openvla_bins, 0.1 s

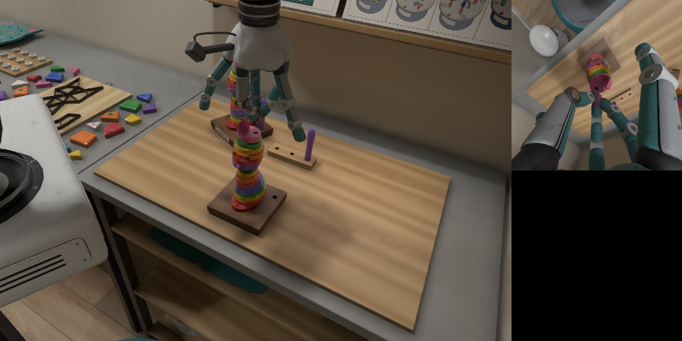R 2 -103 610, -2 76 65, 50 -56 66, 5, tips 0 -11 145, 89 -29 145, 6 8 146, -6 8 146, -94 -30 144. Base. Camera 570, 3 -76 -65

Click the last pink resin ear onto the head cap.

128 132 131 129 128 130 35 128 128 128 128 128 128 128 128 128 128 128 128 128 128 128 128 128 128
